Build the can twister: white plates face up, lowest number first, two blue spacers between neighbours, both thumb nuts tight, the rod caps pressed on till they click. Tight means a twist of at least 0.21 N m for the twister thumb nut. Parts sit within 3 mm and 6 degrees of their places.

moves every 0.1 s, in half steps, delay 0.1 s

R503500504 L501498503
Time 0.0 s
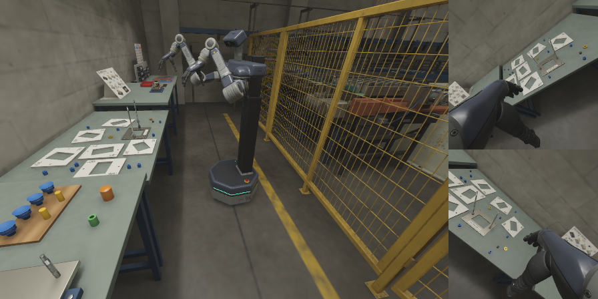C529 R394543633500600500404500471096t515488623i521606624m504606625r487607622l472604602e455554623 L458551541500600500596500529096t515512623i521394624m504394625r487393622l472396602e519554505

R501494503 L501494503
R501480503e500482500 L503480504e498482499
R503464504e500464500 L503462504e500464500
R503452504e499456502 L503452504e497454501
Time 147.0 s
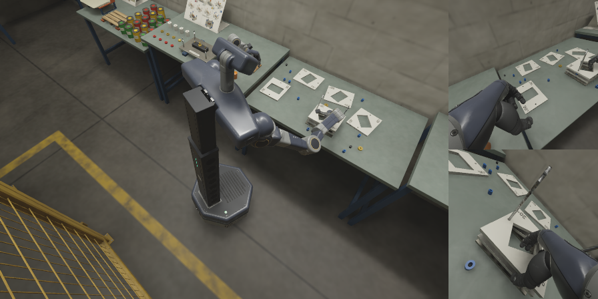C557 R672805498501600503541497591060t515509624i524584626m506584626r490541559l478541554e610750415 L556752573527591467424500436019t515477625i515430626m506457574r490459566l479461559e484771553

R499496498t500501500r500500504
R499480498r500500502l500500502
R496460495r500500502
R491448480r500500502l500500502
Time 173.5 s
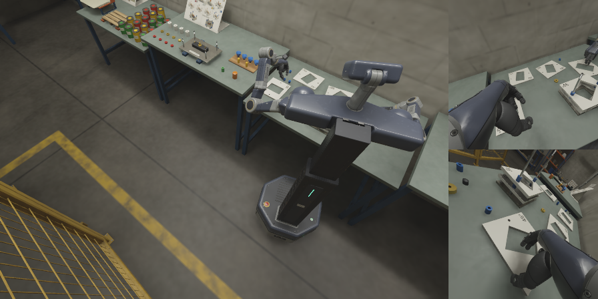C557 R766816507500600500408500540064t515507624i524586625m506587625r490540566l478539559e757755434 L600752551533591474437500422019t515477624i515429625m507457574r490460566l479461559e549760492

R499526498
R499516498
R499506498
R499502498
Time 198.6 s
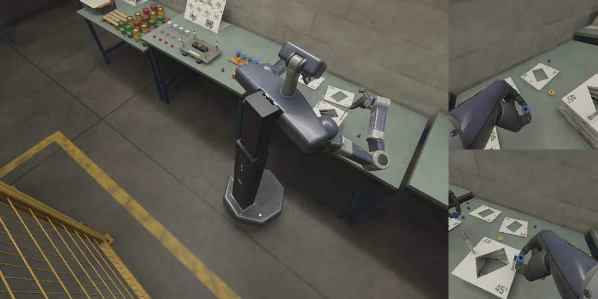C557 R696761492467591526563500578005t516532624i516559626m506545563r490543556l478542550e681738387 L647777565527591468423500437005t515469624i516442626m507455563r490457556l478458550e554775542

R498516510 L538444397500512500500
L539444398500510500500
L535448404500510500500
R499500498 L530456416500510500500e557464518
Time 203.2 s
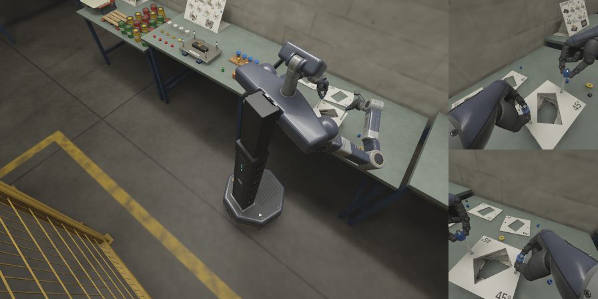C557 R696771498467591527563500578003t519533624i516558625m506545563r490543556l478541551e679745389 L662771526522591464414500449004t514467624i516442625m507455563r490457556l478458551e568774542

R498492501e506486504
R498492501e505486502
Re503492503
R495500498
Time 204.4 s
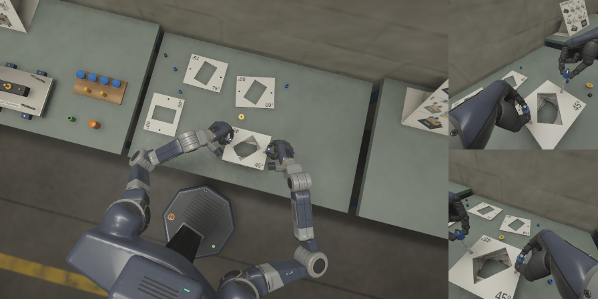C583 R556766280459591511526500597004t517533624i516558625m506545563r490543556l478541551e585738173 L514765291535591476442500418004t514467624i516443625m507455563r490457556l478458551e421768268

hold
R498502498 L498502500
R498516498 L498518498
R498536498 L498536498
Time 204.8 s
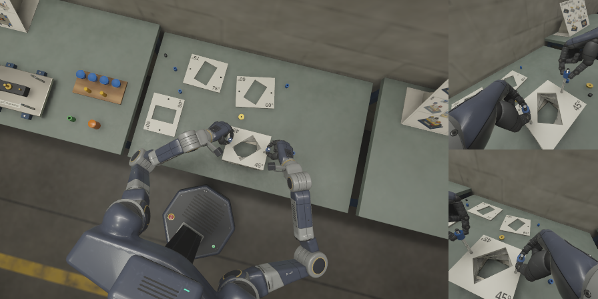C583 R555766280459591511526500597004t515533624i516558625m506545563r490543556l478541551e585738173 L514766291535591476442501418004t515468624i516443625m507455563r490458556l478458550e421769268

R498556498500502500500 L500556498e488524466
R498568498 L500568500500498500500
R498566498 L498568498
R500560498 L498560498
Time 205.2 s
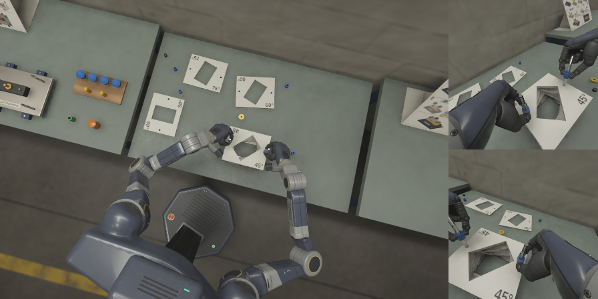C583 R555779280459591511526500596003t514533624i516558625m506545563r490543556l478541551e582745172 L514779291535591476443500418004t515468624i516443625m507455563r490458556l478458550e418774260

R500546500 L498546498
R498532498e496508500 L500532498
R498514498t506530487e500500502 L500514498
R500502500 L498504500
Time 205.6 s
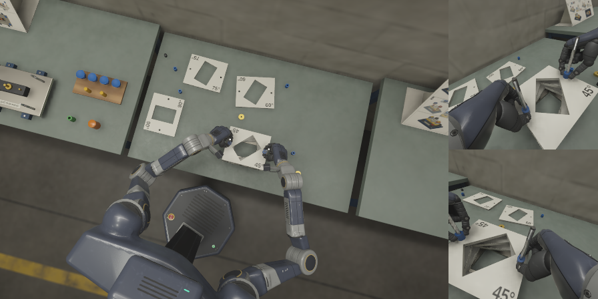C583 R555788280459591511526500596003t514533624i516558625m506545563r490543556l478541551e580750171 L514788291535591476443500418004t515468624i516443625m507455563r490458556l478458550e418779252

hold
hold
Rt503523491i504479491 Lt503477491i504523490
Rt501508498i501492498 Lt501492498i501508498
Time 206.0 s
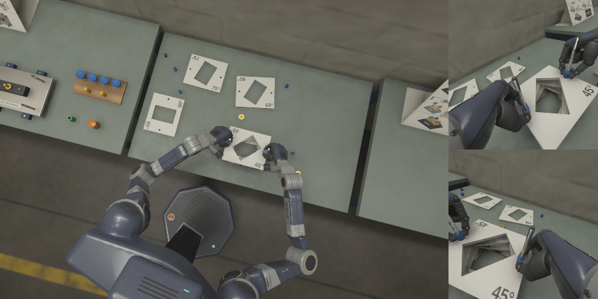C583 R555788280459591511526500596004t515533624i516558625m506545563r490543556l478541551e580750171 L514788291535591476443500418004t515468624i516443625m507455563r490458556l478458550e417779252

Rt500499500i500501500 Lt500501500i499499500
Rt500498500i500502500 Lt500502500i499498500
Rt500497500i500503500 Lt500503500i499497500
R498500498t500497500i499504500 Lt500504500i499497500
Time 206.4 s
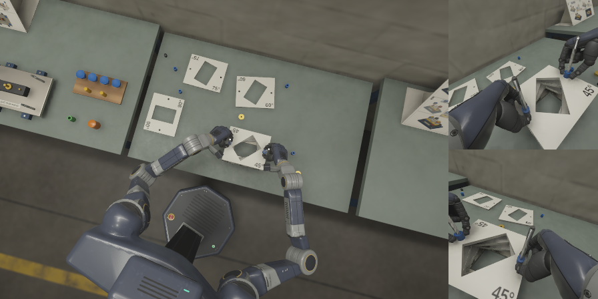C583 R555788280459591511527500596007t515530624i516560625m506545563r490543556l478541551e580750171 L514788291535591476443500418007t515470624i516440626m507455563r490458556l478458550e417779252

Rt500492500i499509500m500498503r500498503l500499502 Lt500509500i499490499m500499503r500500503l500501503
Rt500491500m500499504r500498506l500498505 Lt500506500m500501504r500501503
Rt500492500i500507500m500499507r500498506l500499504 Lt500503500m499501508r500502507l501502506
Rt500495500i500505500m500500504r500500502 Li500498500r500501504l501501503
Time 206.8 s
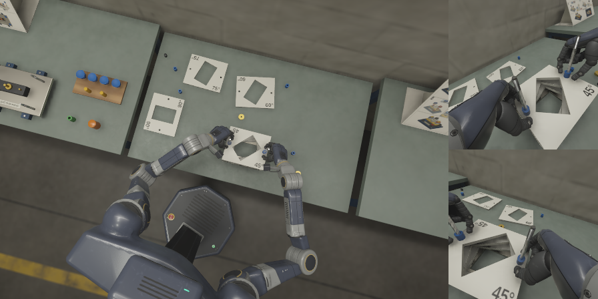C583 R555789280459591511526500596018t515522624i515568625m507544566r490541561l478540555e580750171 L514788291535591476443500418019t515477624i515431625m507456566r490458559l478459553e417779252

R502500498m500498504r500500502l501500502 L496498500m500500503
R516498494t500501500i500501500m500500505r500500504l501499504 L484496508m500500502r500500502l500500502
R532494490t500508499i501494499m500500503r500500503l501499503 L470494518m500500502
R548484485t500513498i501489498m500501499r500500498l500501499 L458486527m500500502r500500502e480492506
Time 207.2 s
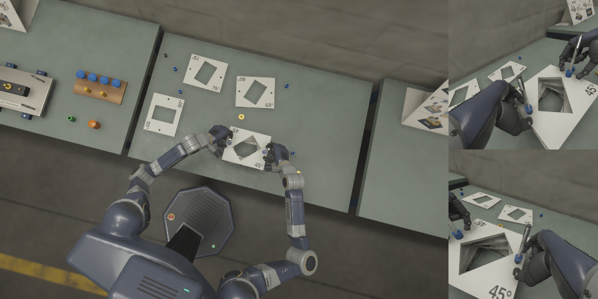C583 R557789279459591511526500596022t515520624i515572625m507543572r490541564l479539558e580750170 L512788292535591476443500418020t515477624i515429625m506457571r490459563l478460556e417779252

R556476483t501516497i502485497m500500497r500500497l501500497 L450476533m500500502r500500502l500500502
R560468481t500496501i499504501m500500502r500500502l500500501 L446468535m500500502
R560462483m500500502r500500502l500500502 L446462535l501500501
R550466485m500500502r500500502l500500502e512476496 L456466529
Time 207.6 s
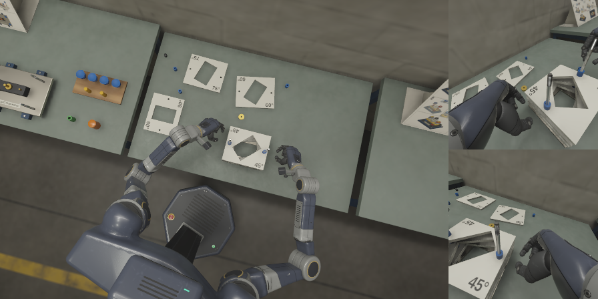C583 R569784276459591511527500596004t516533622i517561624m507543571r490540563l479539557e582748167 L502783299535591476443500418019t515477624i515429625m506457574r490459565l478461559e412777253

R536476490m500500501r500500501l500500501 L470476520
R518488494 L484488508
hold
R498498498
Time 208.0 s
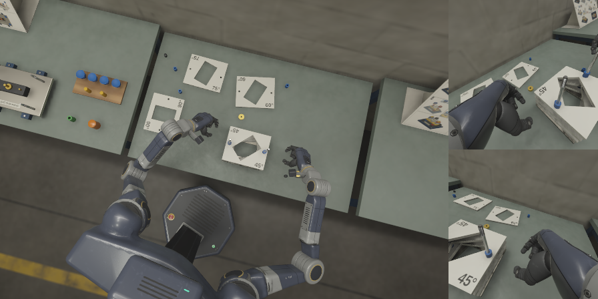C583 R577779274459591511526500596018t515523624i515570625m507543574r490541566l478539559e583744166 L495778304535591476443500418019t515477624i515429625m506457574r490459566l479461559e409775255

hold
R498498498
Lt500503501i501495501m499500504
Lt500514502i502485502m499496521
Lt500526501i504474501m498473543
Lt501529498i504476499m499448544
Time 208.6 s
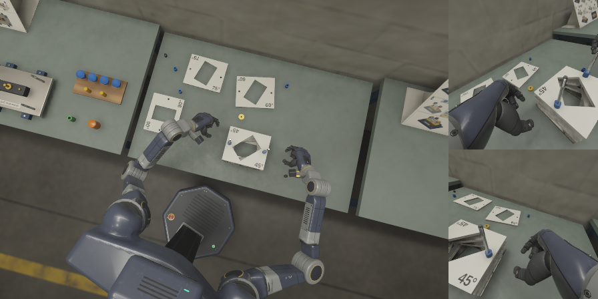C583 R577779274459591511527500596018t515523624i515570625m507543574r490541566l478539560e583744166 L495778304535591476443500418028t515482625i516422627m506457582r490459566l479461559e409775255

Lt501520497i506482497m501445526
L498498500i505491497m502467505
Lt500504499m502484499
hold
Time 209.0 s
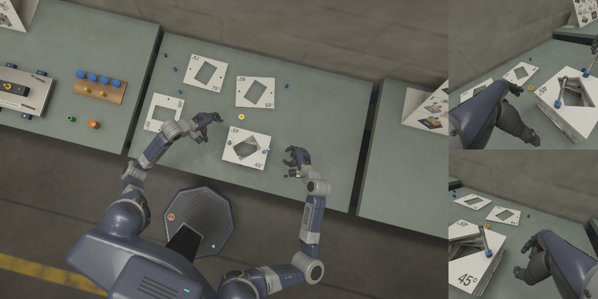C583 R577779274459591511527500596018t515523624i515570625m507543574r490541566l478539560e583744166 L495778304535591476443500418096t515511623i523397625m506399625r490459566l479461559e409775256

R500498496 L500498500500504502500t500496501i501502500m500506500
R504490482 L512494506506522504500t500489501i500503500
R508478466 L526488514512542508500t500492501i500501499m500506500
R515468448 L534484518514554510500t500495500m500504500
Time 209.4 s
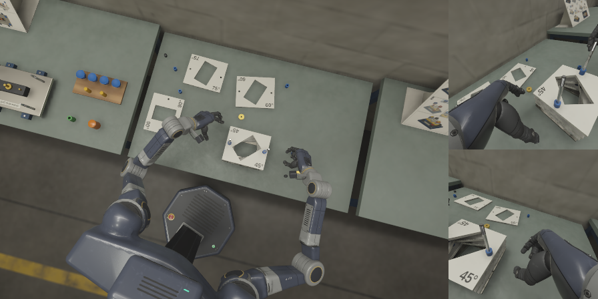C583 R578777271459591511527500596018t515523624i515570625m507543574r490541566l478539560e583744164 L497777305530592475434501425086t515504624i523404627m506402625r490459566l479461559e409773259

R519460432 L538482517516560512500t499498500i501496498e521436580
R525452418 L538482517516560512500i501496498e531432576
R527444408e501482430 L538482517518560510500t500496500i500493498m500502500
R529442402e497480428 L538482517520562506500t501486501i500498500m500507500r500500499l500500499
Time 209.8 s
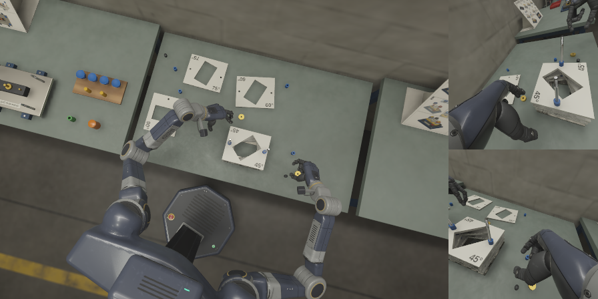C583 R583768256460591511527500596018t515523624i515570625m507543574r490541566l478539560e584743152 L505774310509597477407500462081t515501624i524405627m506405625r490459566l479461559e414759275

R529442400e493482432 L536482518520562500500t500501500i500497498m500500501r500500501l500501500
R529442402e489482436 L534482518520560498500
R527442406e489478444 L532484518522560498500i500500499m500497500l500500501
R523448416 L530486516520556498500i500503500
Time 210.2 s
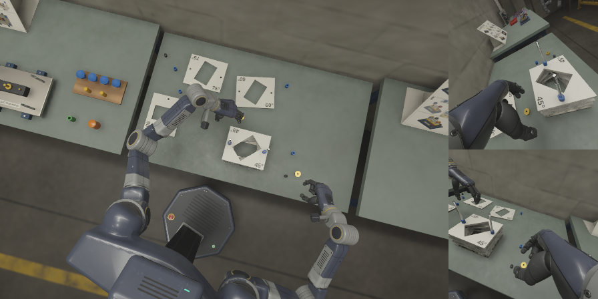C583 R589755234460591512527500596018t515523624i515570625m507543574r490541566l478539560e582739136 L513770315500600490400501509081t515500625i523402626m506406626r490459566l479461559e425748285

R521456428 L526488514516546500500t501490501i500504501m500505500r500500499l500499499
R515466444 L514492508510526500500t501500500i500502500m500499500r500501500l501500500
R509476462 L502496502t500502500
R504486480
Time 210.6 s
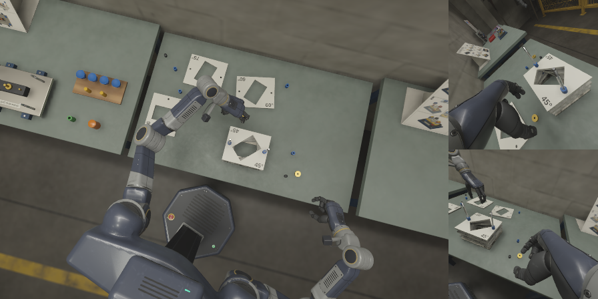C583 R594747220459591511527500596018t515523624i515570625m507543574r490541566l478539560e579736127 L518769317499600500407499536076t515497625i523406626m506407626r490460566l479461559e435740288

Lm500499500
hold
hold
L498498498500502500500
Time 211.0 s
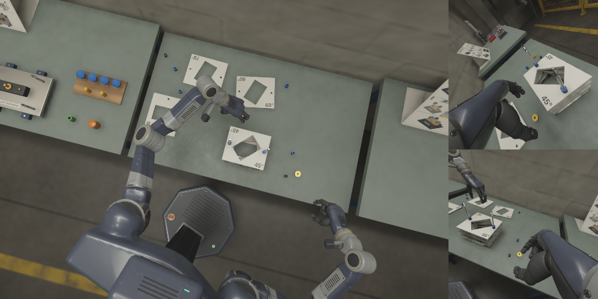C583 R594746219459591511527500596018t515523624i515570625m507543574r490541566l478539560e579736126 L518769318499600500407500536081t515501625i523405626m506405625r490460566l479461560e435740288

hold
B503501500
B510503500
B520507499
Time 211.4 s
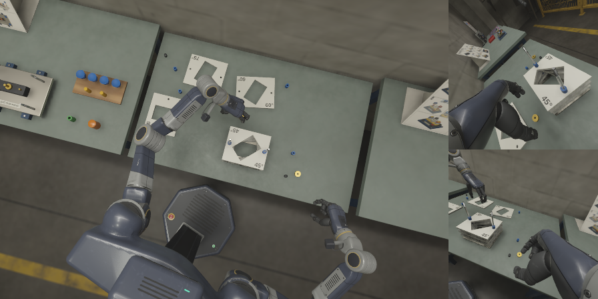C583 R594746219459591511526500596018t515523624i515570625m507543574r490541566l478539560e579736126 L518768317499600500407500537081t515501625i523405626m506405625r490460566l479461560e435740289

B530511499
R498502508 B539514499
B545516499
B549518498
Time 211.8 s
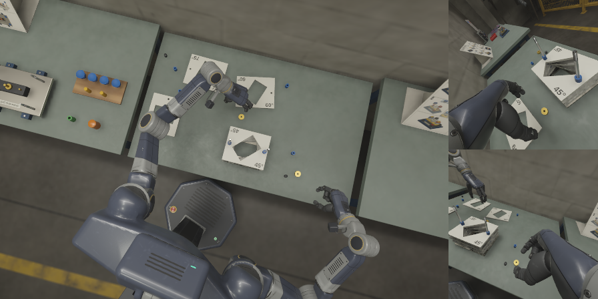C583 R599746234459591511527500596018t515523624i515570625m507543574r490541566l478539560e583736139 L523768333499600500407500537081t515501625i523405626m506405625r490460566l479461560e439739301

B550518498
B548517498
B544515499
L496498496 B538513499
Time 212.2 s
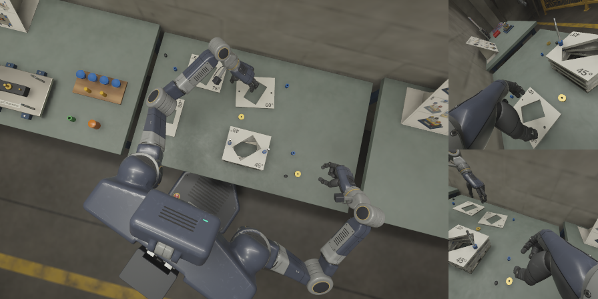C583 R605746256459591511527500596018t515523624i515570625m507543574r490541566l478539560e588736160 L530769355499600500407500537081t515501625i523405626m506405625r490460566l479461560e446740324

B530511499
B520508499
B510504500
hold
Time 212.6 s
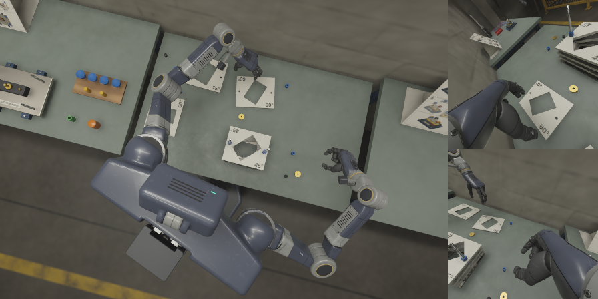C583 R608746268459591511528501596018t515523624i515570625m507543574r490541566l478539560e592736173 L533769367499600499407500538081t515501625i523405626m506405625r490460566l479461560e450740338

hold
hold
hold
hold
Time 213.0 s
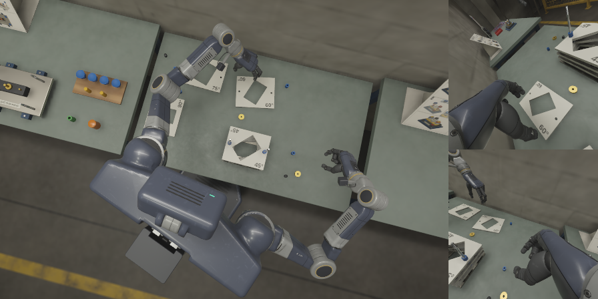C583 R608746266459591512528500596018t515523624i515570625m507543574r490541566l478539560e592736174 L533768366499600500407499538081t515501625i523405626m506405625r490460566l479461560e450740338

hold
hold
hold
hold
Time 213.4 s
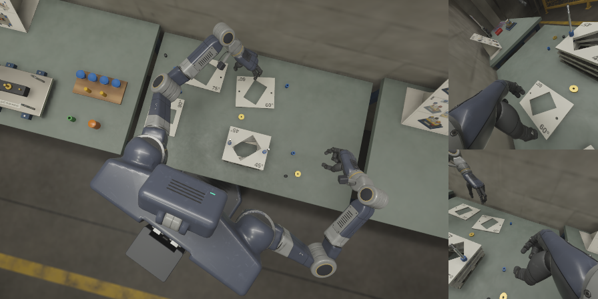C583 R608746267459591511528500596018t515523624i515570625m507543574r490541566l478539560e592736174 L533769367499600500407500538081t515501625i523405626m506405625r490460566l479461560e450740338

L498516500
L498534500
L498554500
L496568500
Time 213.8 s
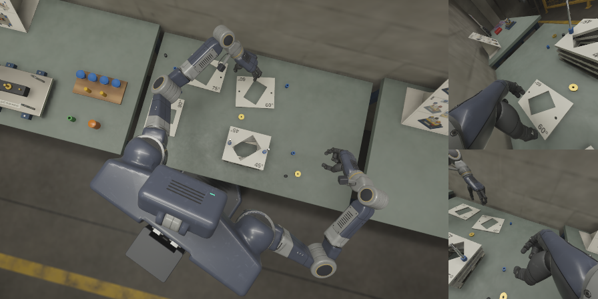C583 R608746267459591511528500596018t515523624i515570625m507543574r490541566l478539560e592736174 L533774367499600500407500538081t515501625i523405626m506405625r490460566l479461560e450741338

L496582500
L496588500500498498500
L496582498e500528484
L498570498
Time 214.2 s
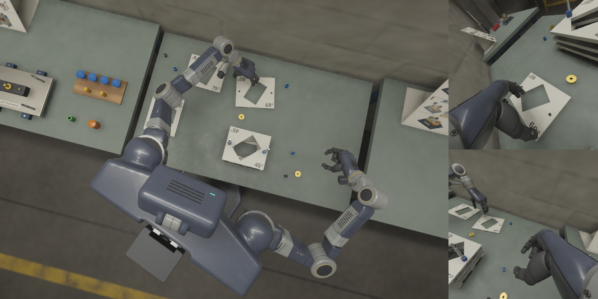C583 R608746267459591511528500596018t515523624i515570625m507543574r490541566l478539560e592736174 L533792367500600499407500537081t515501625i523405626m506405625r490460566l479461560e450749334

L498550500
L498534498
L498516500
L496506500
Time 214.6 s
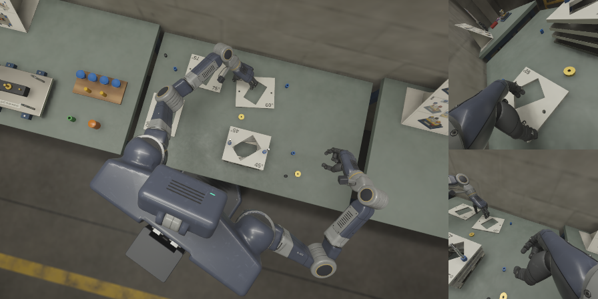C583 R608746267459591511528500596018t515523624i515570625m507543574r490541566l478539560e592736174 L533803367500600499407500537081t515501625i523405626m506405625r490460566l479461560e451753332

hold
L498500498
hold
L498498498
L496500500
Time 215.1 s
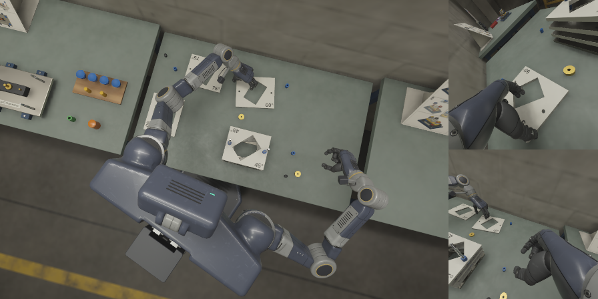C583 R608746267459591511528500596018t515523624i515570625m507543574r490541566l478539560e592736174 L533803367500600500407500537081t515501625i523405626m506405625r490460566l479461560e451753331

L496514500
L498530498502500500500
L500538498
L498540498
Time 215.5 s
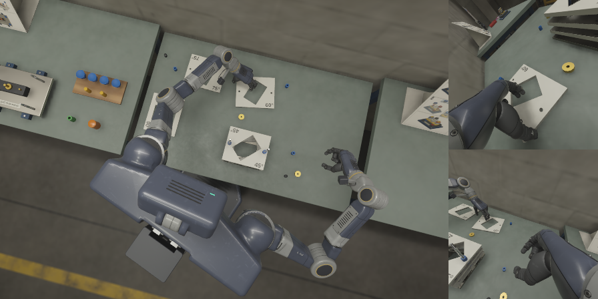C583 R608746267459591511528500596018t515523624i515570625m507543574r490541566l478539560e592736174 L533808367500600500407500537081t515501625i523405626m506405625r490460566l479461560e451754331

L498534498
L498526500
L498516500
hold
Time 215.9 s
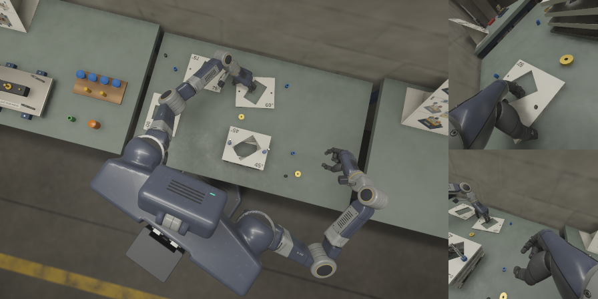C583 R608746267459591511528500596018t515523624i515570625m507543574r490541566l478539560e592736174 L533815367500600500407500537081t515501625i523405626m506405625r490460566l479461560e453756329

L498502498
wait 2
Lt500497500i500504500m500505500
hold
Li500504500m500505500
Lt500498499i500504499m500505500
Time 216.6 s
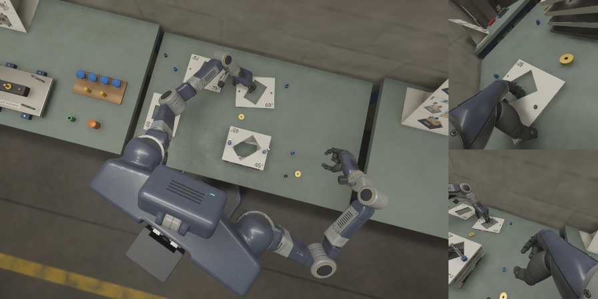C583 R608746267459591511528500596018t515523624i515570625m507543574r490541566l478539560e592736174 L533815367500600500407500537075t515498625i523408626m506408625r490460566l479461560e453756329

Lt500497500i500504500m500505501
Lt500496500i500505500m500505500
Lt500495500i500506500m500505500
Lm500505500
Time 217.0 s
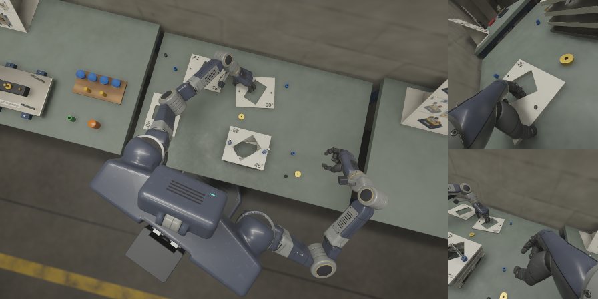C583 R608746267459591511528500596018t515523624i515570625m507543574r490541566l478539560e592736174 L533815367500600500407500537068t515495625i523413625m506412625r490460566l479461560e453756329

Lt500501500i500505500m500500501
Lt500494500i500503500m500503500
Lt501481499i500508500m500509499r500500497l500500498
Lt502468496i499513499m500515498l500500497
L496492500t502467495i499515498m500516497r500500497
L496472498t502467494i499518498m499518497r500500497l501500497
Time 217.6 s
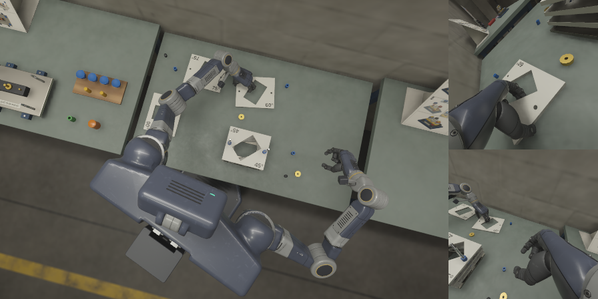C583 R608746267459591511528500596018t515523624i515570625m507543574r490541566l478539560e592736174 L533815367500600500407500537062t516492625i524417625m507414625r490460564l479461558e453756329

L498450496r500500497
L498438492r500500497l501499498e484484514
L494428480500502498500t501467494r500500497l500500498
L492418464498504498500
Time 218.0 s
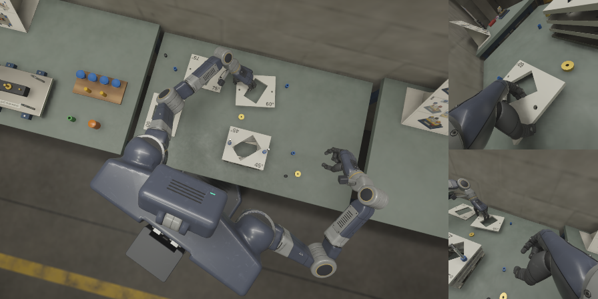C583 R608746267459591511527500596018t515523624i515570625m507543574r490541566l478539560e592736174 L533808367500600501407499537061t516491625i524418626m506414625r490460561l479461555e451755330

L489412450498506498500r500499497l500500498
L487406442500506498500
L485404436498506498500e476486508
L485402436498508498500t502467494r499499499l500499499e482480512
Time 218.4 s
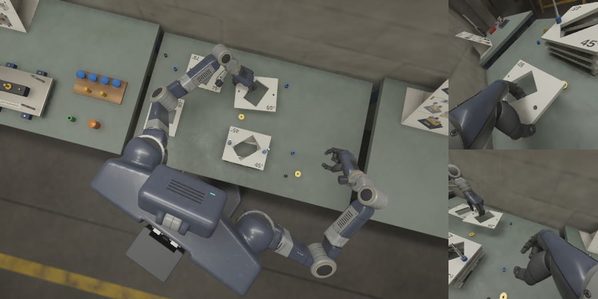C583 R608746267459591511528500596018t515523624i515570625m507543574r490541566l478539560e592736174 L531788357500600501408500540061t515492625i524418626m506414625r490460558l479460552e444754331

L487402436498508498500e490480512
L487404434498506498500e498478514
L485408428498506498500r500498499l500499499e500476514
L485416420498508498500e502478512
